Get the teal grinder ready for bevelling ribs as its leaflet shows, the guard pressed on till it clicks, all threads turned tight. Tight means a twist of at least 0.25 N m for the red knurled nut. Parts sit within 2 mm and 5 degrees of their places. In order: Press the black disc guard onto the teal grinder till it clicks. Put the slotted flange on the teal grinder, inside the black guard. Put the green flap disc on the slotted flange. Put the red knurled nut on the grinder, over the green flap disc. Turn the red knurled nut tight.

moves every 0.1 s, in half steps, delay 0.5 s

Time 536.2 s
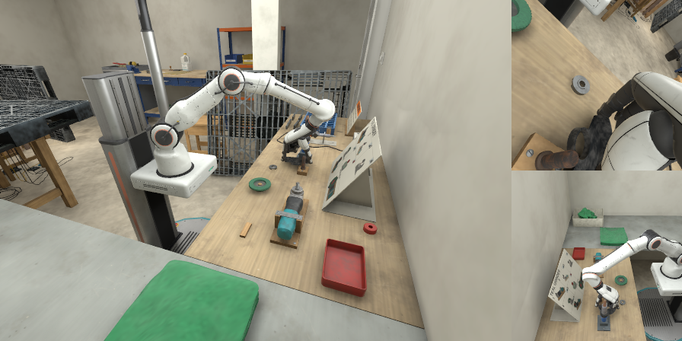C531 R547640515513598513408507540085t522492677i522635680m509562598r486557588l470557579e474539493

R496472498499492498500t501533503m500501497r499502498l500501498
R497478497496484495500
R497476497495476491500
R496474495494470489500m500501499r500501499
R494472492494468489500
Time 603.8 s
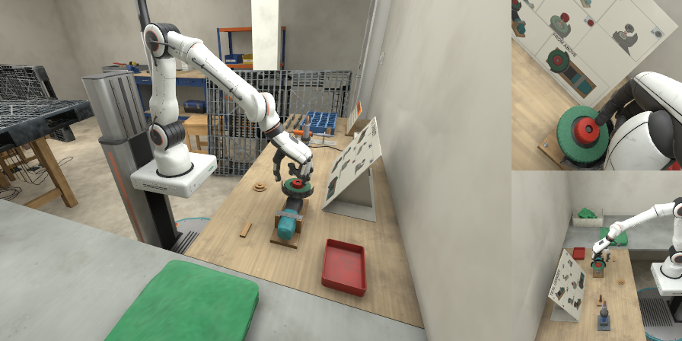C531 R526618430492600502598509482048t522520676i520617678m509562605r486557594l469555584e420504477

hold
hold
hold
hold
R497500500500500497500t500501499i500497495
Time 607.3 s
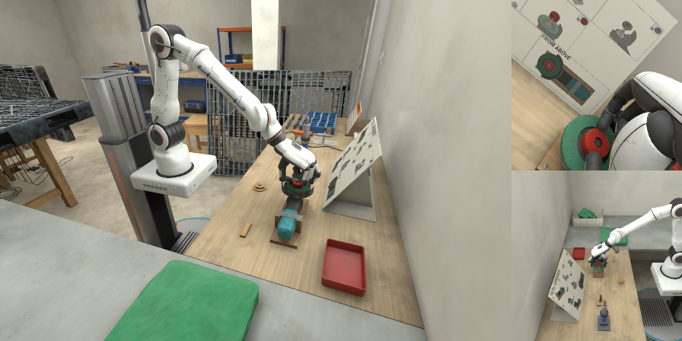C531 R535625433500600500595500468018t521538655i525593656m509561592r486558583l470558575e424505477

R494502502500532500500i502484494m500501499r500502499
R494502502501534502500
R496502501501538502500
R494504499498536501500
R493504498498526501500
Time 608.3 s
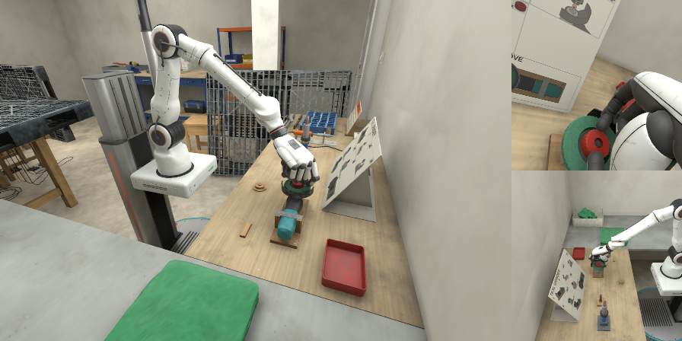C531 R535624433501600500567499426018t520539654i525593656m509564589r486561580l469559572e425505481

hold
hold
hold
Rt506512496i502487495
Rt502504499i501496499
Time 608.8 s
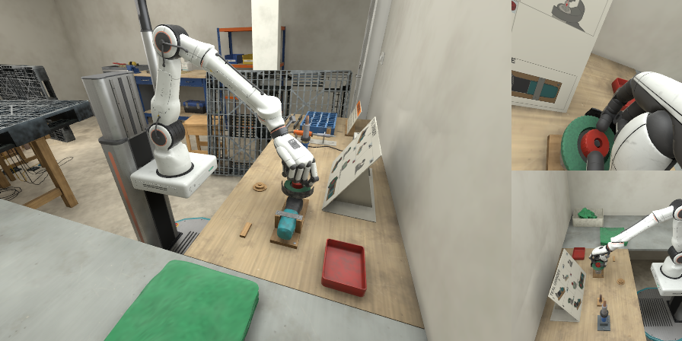C531 R535624433501600500566499425018t521539654i524593656m509564589r486561580l469559572e425505481

Rt500499500i500501500
Rt500498500
Rt499497500i499502500
Rt499497500i499503500
Rt500494500i499507500m500499503r500499502l500499502
Rt501495500m500499508r500500505
Rt502497500m500499508r500497508l501497507
Rt502499500m500500509r500499505l501498505
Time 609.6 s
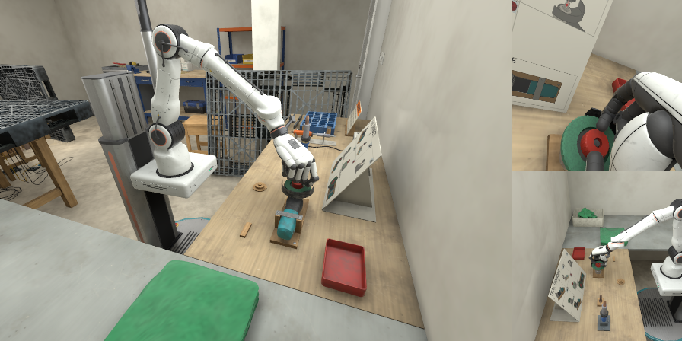C531 R535624433501600500565500424020t521538654i524594656m509564589r486561580l469559572e425505481

Rm500499508l500499503
R497498500m500499506r500500503l500500502
R494498499500498500500m500499504l500500502
R494498499500488500500r500500503l501500502
R497498500500476500500r500500503l501500502
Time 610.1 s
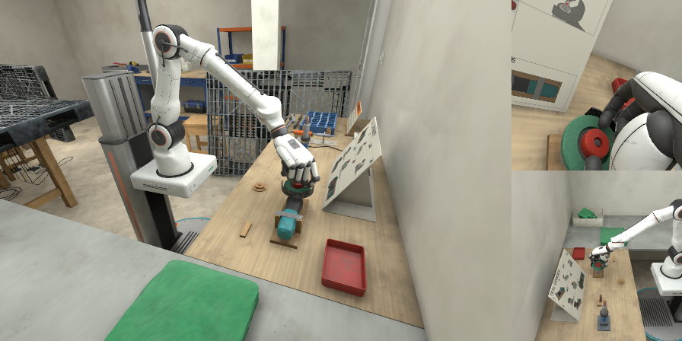C531 R535624433501600500564500424028t522532654i523601656m509563597r486559587l469556578e425505481

R499498498500470500500l501500502
R499498498500470500500r500499502l500500503
R500498500500470500500
R499496498502470499500r500499501
R499496498502472499500r500499501l501499501
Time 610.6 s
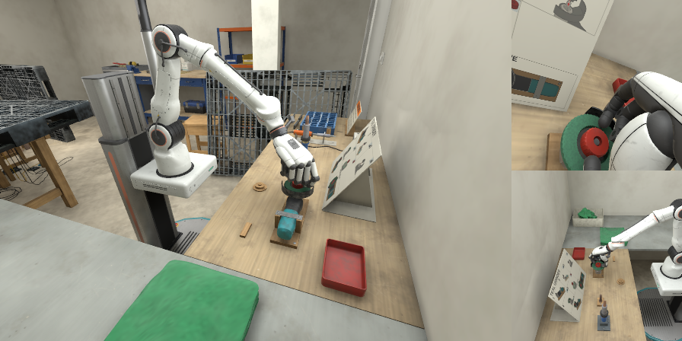C531 R534624433500600500569500428028t523532654i523601656m509561605r486559591l469556581e424505481

R499498498500474500500
R497500500500476500500
R497498500502476499500
R497498500502474499500
R500498500500474500500
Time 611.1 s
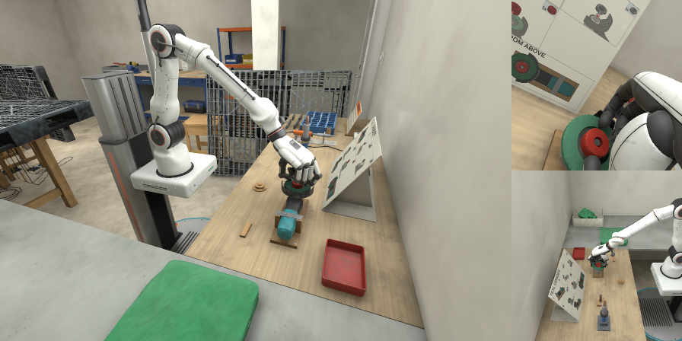C531 R535624433500600500587500450028t523532654i523601656m509561605r486558594l469556584e423505479

R500498500500474500500
R498500501502470499500
R498500501502464499500
R500498500500458500500
R500498500500456500500
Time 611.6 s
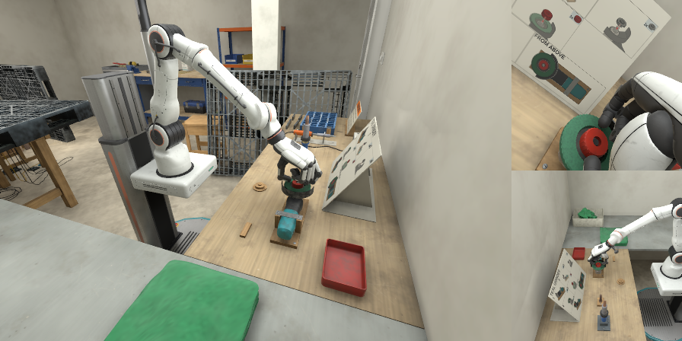C531 R535624433500600500596500472028t523532654i523601656m509561605r486557594l470555585e424505477

R500498500502448499500
R498498501502432499500
R497500500500430500500
R497500500501458502500
hold
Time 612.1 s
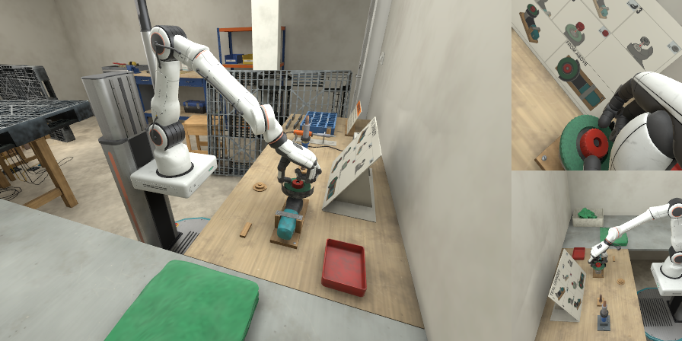C531 R535624433500600499600500510028t523532654i523601656m509561605r486557594l470555585e427507472

hold
hold
hold
hold
R498500501
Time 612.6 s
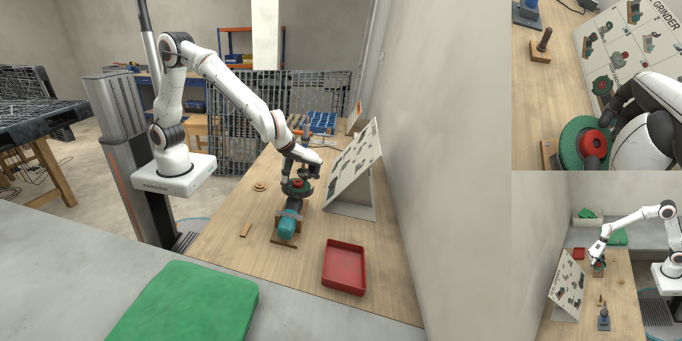C531 R535624433501600499586500551028t523532654i523601656m509561605r486557594l470555585e434511465

hold
hold
hold
R497502500t501506500i500496500
R497504500t501508500i500495500
Ri500495500
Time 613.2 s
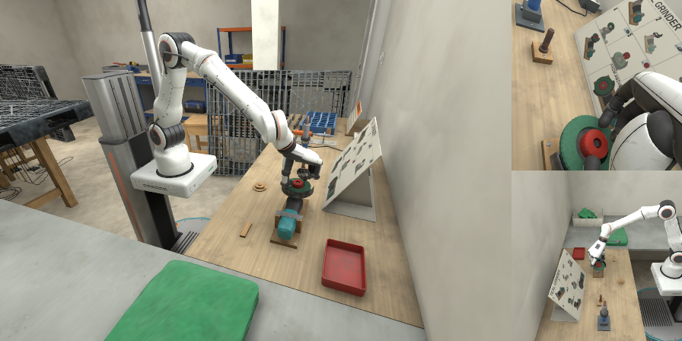C531 R535624433500600500587500550028t523532654i523601656m509561605r486557594l470555585e434511465

R498500501t500499500i500495500
Ri501495500
Rt500502499i500497498r500500499l500500499
Rt501511497i501492496m500500496r500500496l500501497
Rt502517495i502487494m500499495l501500496
Rt502518495i503485494m500500495r500500496l501501496
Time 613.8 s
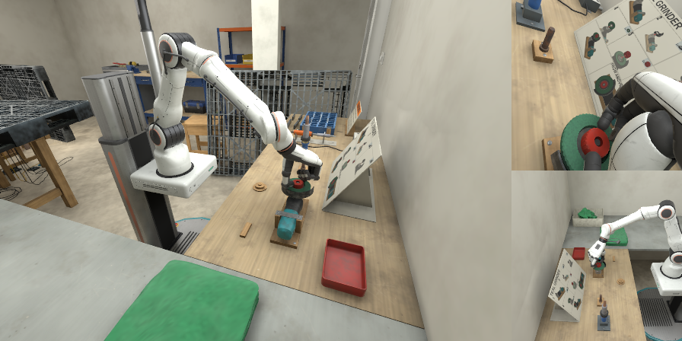C531 R535625433500600500587500550020t523537654i524596657m509561605r486557594l470555585e435511465

Rt502518494i503484493m500500495r500500496l501501496
R498498501500502500500m500500495r500500496l501501496
R498498501502514499500t502518494m500500496r500501496l501501497
R498498501502528499500m500500496r500501496l500501497
R498498501500534500500m500500496r499501496l500501497
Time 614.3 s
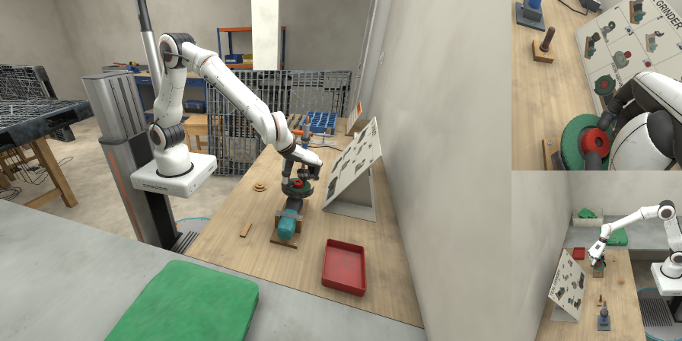C531 R535625433500600500586500550018t523538654i524594656m509561600r486557590l470556581e435511465

R500500500500536500500i502483493m500501496r499501496l500501497
R499500498500538500500
R497498497499536498500t509518494m500502498r500502498l500501498
R499498496499528498500
R499500496499518498500
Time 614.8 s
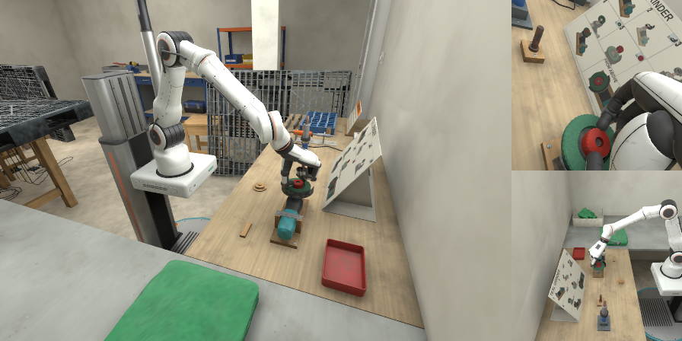C531 R535625434500600501593500536018t520538654i525594656m509561593r486558583l470558575e432510467

R497500500500514500500i502486495m500501499r499502499
R496500501500514500500
R496502501500514500500
R497502500500512500500
R497502500498512501500
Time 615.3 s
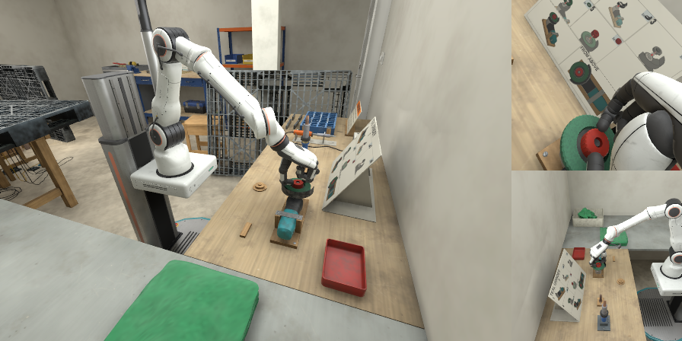C531 R535625433501600501599499511018t520538655i525592655m509564590r486560580l469559572e428507471

R496502501498514501500t509518493
R496502501500514500500
R496502501500514500500
R497504500498514501500
R496504498498514501500
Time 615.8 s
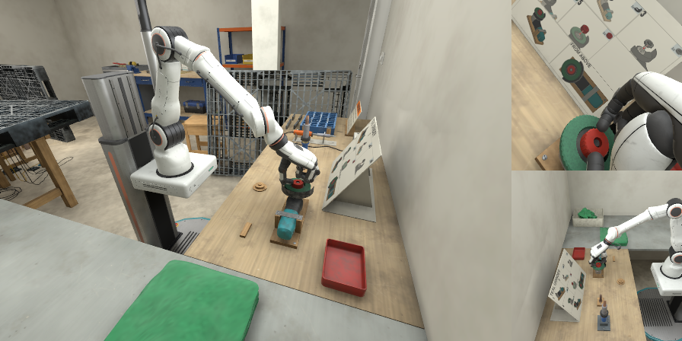C531 R535625433500600501600500500018t520539655i525592656m509564589r485561580l469559572e426506473

R498498501500500500500
hold
hold
hold
hold
